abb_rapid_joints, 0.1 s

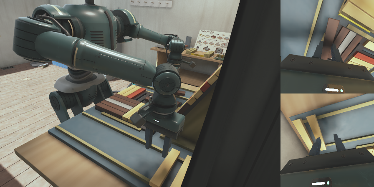R joints 96 40 -109 73 -80 77 -58, 559 -276 85, -1 1 -100, -100 1 1, 42. L joints 70 39 -74 110 -104 98 -100, 419 141 85, 0 1 -100, 20 -98 -1, 27. Torso joints 384. Base. Camera 706 -634 436, -46 77 -43, 84 54 6
T_ROB_R: MoveAbsJ [96.1,39.9,-109.3,73.0,-80.2,76.7,-58.1], vmax, fine, tool0;
T_ROB_R: g_MoveTo 42.0;
T_ROB_L: MoveAbsJ [70.0,38.9,-74.4,110.2,-104.0,98.3,-100.2], vmax, fine, tool0;
T_ROB_L: g_MoveTo 26.9;
Set_torso [384.0];
Set_base [0.0,0.0,0.0];

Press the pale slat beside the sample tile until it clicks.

T_ROB_R: MoveAbsJ [94.0,34.8,-108.2,62.8,-79.2,77.1,-62.9], vmax, fine, tool0;
T_ROB_L: MoveAbsJ [69.6,38.4,-75.6,111.0,-104.5,97.3,-107.3], vmax, fine, tool0;
T_ROB_L: g_MoveTo 19.6;
Set_base [0.1,-0.1,0.0];
